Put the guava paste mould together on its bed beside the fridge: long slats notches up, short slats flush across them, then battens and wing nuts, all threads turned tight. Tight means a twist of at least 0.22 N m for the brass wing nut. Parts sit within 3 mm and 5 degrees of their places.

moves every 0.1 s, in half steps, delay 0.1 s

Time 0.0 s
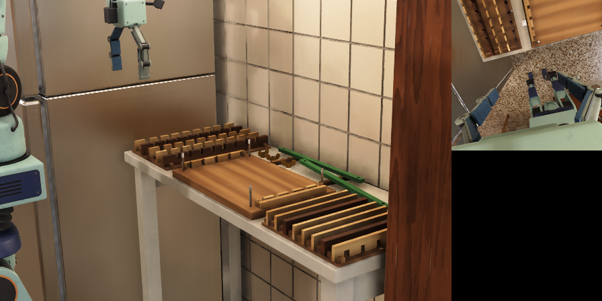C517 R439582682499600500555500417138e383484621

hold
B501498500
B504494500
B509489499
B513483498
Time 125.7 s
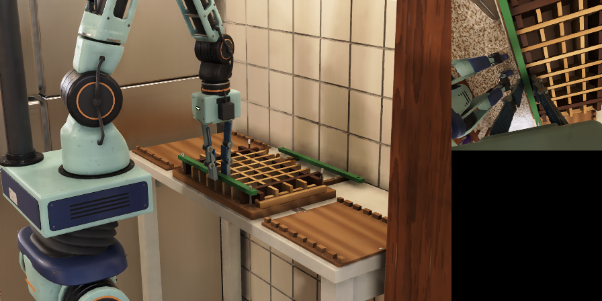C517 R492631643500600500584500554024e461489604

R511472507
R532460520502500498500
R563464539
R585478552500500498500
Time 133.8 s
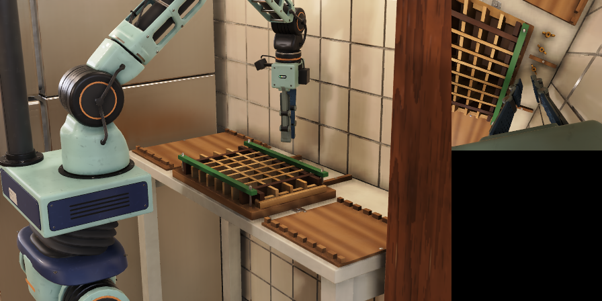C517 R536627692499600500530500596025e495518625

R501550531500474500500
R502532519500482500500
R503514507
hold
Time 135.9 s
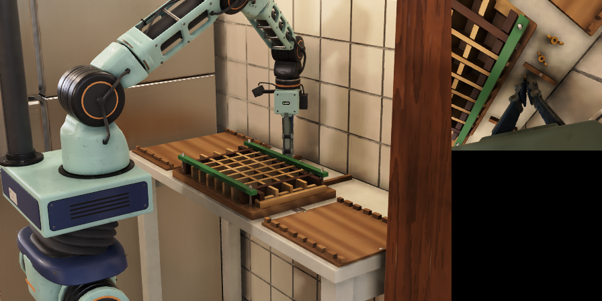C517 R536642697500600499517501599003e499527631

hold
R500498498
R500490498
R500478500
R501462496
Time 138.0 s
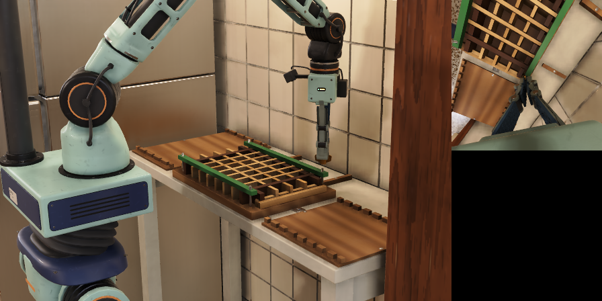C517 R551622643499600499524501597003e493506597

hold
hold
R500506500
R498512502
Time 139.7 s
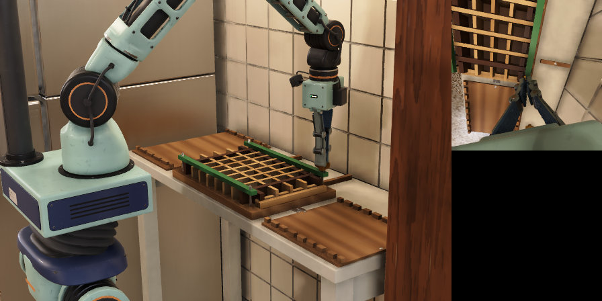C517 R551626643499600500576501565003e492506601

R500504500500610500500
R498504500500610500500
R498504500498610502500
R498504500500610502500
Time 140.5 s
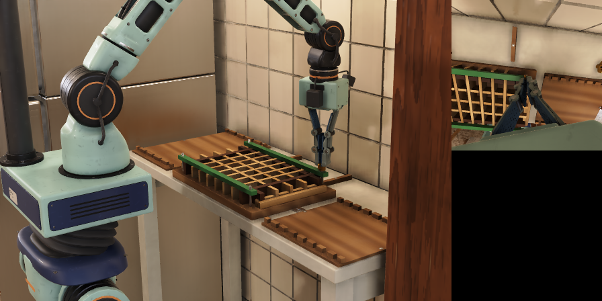C517 R552626643500600500568500427003e486504613

R496504501500610502500
R494504501500610502500
R494506501500608502500
R493506503500608502500
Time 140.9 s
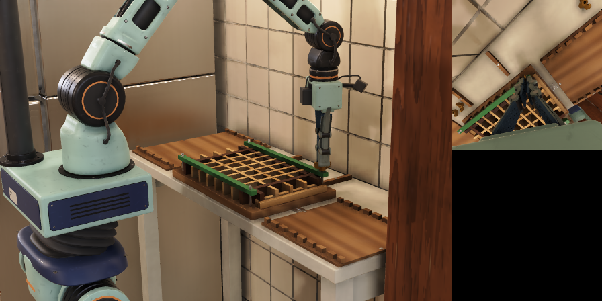C517 R552626642500600500494500400003e483504619

R493506503500610502500
R493506503500610502500
R493506503500610502500
R493506505499608504500
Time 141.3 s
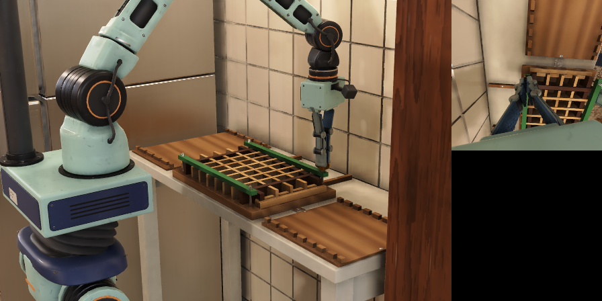C517 R552626642500600499423500436003e481506626

R493506505500608502500
R493506505500608502500
R495506505500608502500
R495506505500608502500
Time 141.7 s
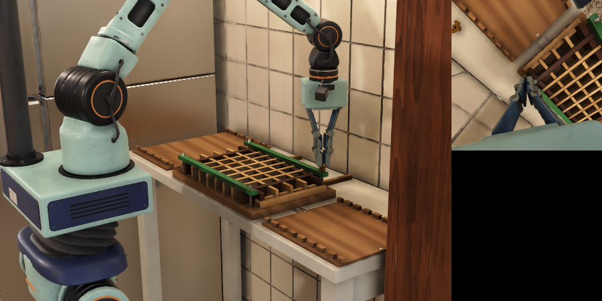C517 R552625642499600499401500511003e479508632

R495506505500608500500
R495508505500610502500
R495508505500610502500
R495508505500602502500
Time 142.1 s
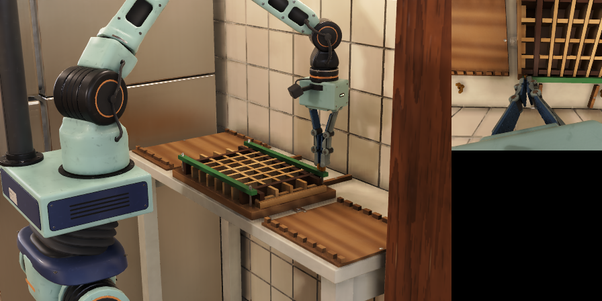C517 R551625642499600500448500585003e476511639

R495508505500564502500
hold
R497508503500504502500
hold
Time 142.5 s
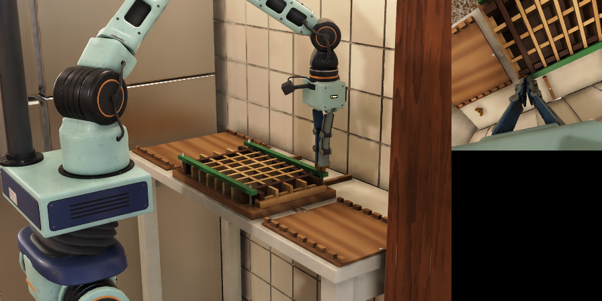C517 R551625642499600500464500593003e475512641

R497508503500494502540
R497506503500454502540
R497506503500412500540
R498508502502392500533
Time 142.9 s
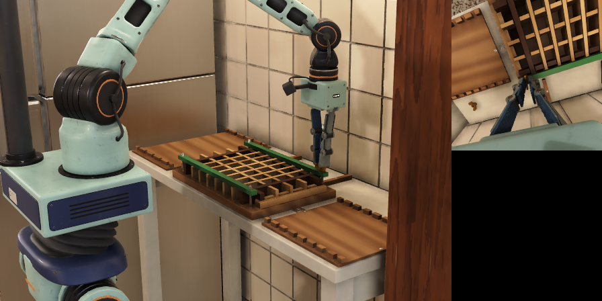C517 R551625643499600499436500577027e476511639

R500506500502386500500
R502500500500388500500
R500496500500388500500
R500498500502388500500
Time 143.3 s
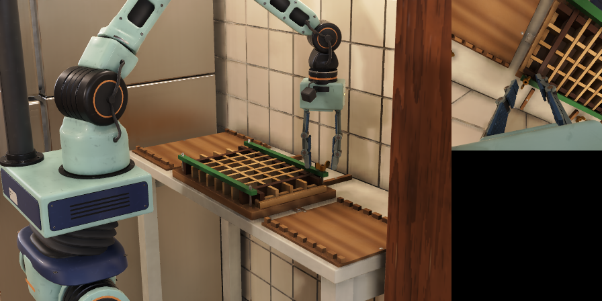C517 R551626643499600499400499493047e479508632

R500500498502388500500
R500498500500388500500
R502498500500388500500
R502500500502388500500
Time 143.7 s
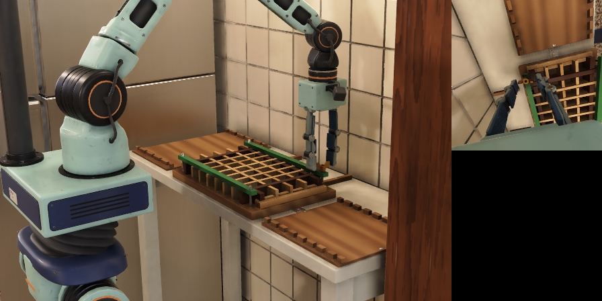C517 R551626643499600499439499421047e481506625

R500500500502390500500
R500498500500390500500
R500498500500390500500
R500500498500388500500
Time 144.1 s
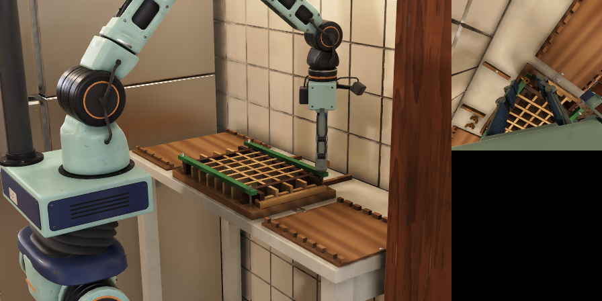C517 R551626643500600499507499400047e484505618

R500500498502388500500
R500498500502388500500
R502498500500388500500
R500500500500390500500
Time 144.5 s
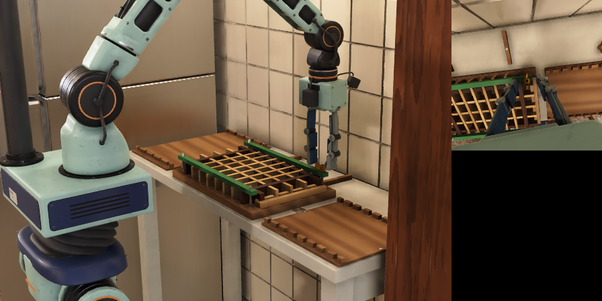C517 R551626643500600500585500448047e487504612

R500500500500390500500
R500500498500388500500
R500500500500388500500
R500500500500390500500
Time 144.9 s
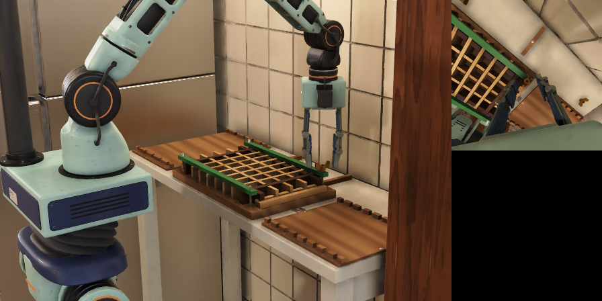C517 R551626643499600500596501528047e490505605

R500500500500390500500
R500500498500388500500
R502498498500390500500
R500498500500388502500
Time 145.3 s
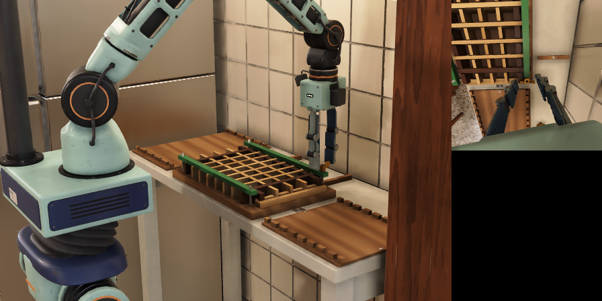C517 R551625642499600499553501585047e493506599

R500500500500390502500
R500500500502388500500
R500500498502396500500
R500500498500434500500
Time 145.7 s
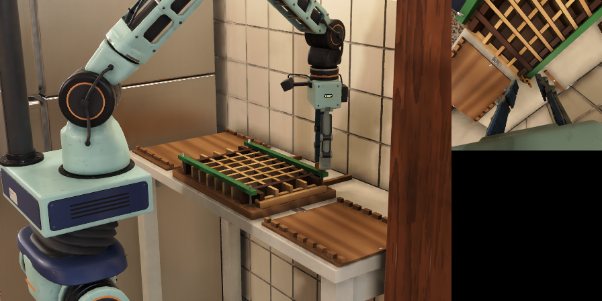C517 R551625642498600499474500597047e496509593

hold
hold
R500500500500500500500
hold
hold
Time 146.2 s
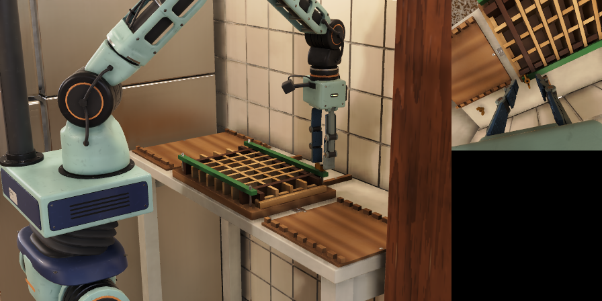C517 R551625642499600499464500593047e497509592

R498502502500514500460
R498504502500532500460
R498504502500564500460
R500500502500594500464
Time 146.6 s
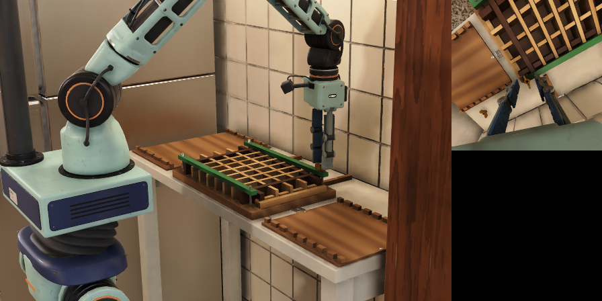C517 R551626643499600499481500598030e496509594

R500498500500608500500
R500500500500610500500
R500502500500610500500
R498502500498608500500
